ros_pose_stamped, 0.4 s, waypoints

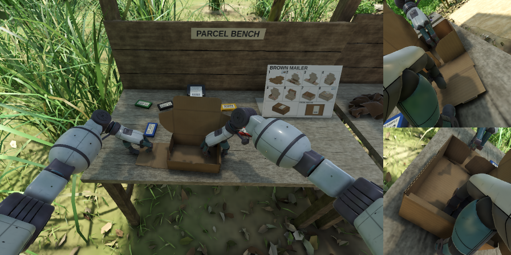R 651 -117 26, -2 -10 -100, 9 99 -10, 50, tips 21 23 153, 30 93 154, 6 93 154. L 675 243 12, -1 -26 -97, 5 97 -26, 20, tips 25 -29 135, 26 -84 136, 8 -54 93. Base. Head 0 46. Camera 112 1 766, 70 0 -72, 0 -100 0
right_pose: {position: {x: 0.6515, y: -0.1168, z: 0.0262}, orientation: {x: -0.046, y: -0.998, z: 0.049, w: 0.007}}
right_gripper: {position: 0.0496}
right_thumb: {thumb_x: 0.0211, thumb_y: 0.0230, thumb_z: 0.1531}
right_index: {index_x: 0.0299, index_y: 0.0925, index_z: 0.1544}
right_middle: {middle_x: 0.0060, middle_y: 0.0933, middle_z: 0.1542}
left_pose: {position: {x: 0.6751, y: 0.2429, z: 0.0120}, orientation: {x: -0.026, y: -0.991, z: 0.130, w: 0.003}}
left_gripper: {position: 0.0201}
left_thumb: {thumb_x: 0.0245, thumb_y: -0.0288, thumb_z: 0.1350}
left_index: {index_x: 0.0257, index_y: -0.0844, index_z: 0.1355}
left_middle: {middle_x: 0.0085, middle_y: -0.0543, middle_z: 0.0933}
base: {forward: 0.0000, left: 0.0000, turn_left: 0.000}
head: {pan: 0.000, tilt: 0.799}

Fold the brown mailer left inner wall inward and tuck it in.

right_pose: {position: {x: 0.6513, y: -0.1176, z: 0.0149}, orientation: {x: -0.048, y: -0.997, z: 0.059, w: 0.005}}
right_gripper: {position: 0.0562}
right_thumb: {thumb_x: 0.0214, thumb_y: 0.0236, thumb_z: 0.1535}
right_index: {index_x: 0.0286, index_y: 0.1060, index_z: 0.1553}
right_middle: {middle_x: 0.0060, middle_y: 0.0927, middle_z: 0.1546}
left_pose: {position: {x: 0.6748, y: 0.2338, z: 0.0376}, orientation: {x: -0.027, y: -0.963, z: 0.270, w: 0.008}}
left_gripper: {position: 0.0049}
left_thumb: {thumb_x: 0.0244, thumb_y: -0.0369, thumb_z: 0.1313}
left_index: {index_x: 0.0256, index_y: -0.0844, index_z: 0.1349}
left_middle: {middle_x: 0.0089, middle_y: -0.0542, middle_z: 0.0934}
base: {forward: -0.0001, left: -0.0002, turn_left: 0.000}
head: {pan: -0.002, tilt: 0.799}
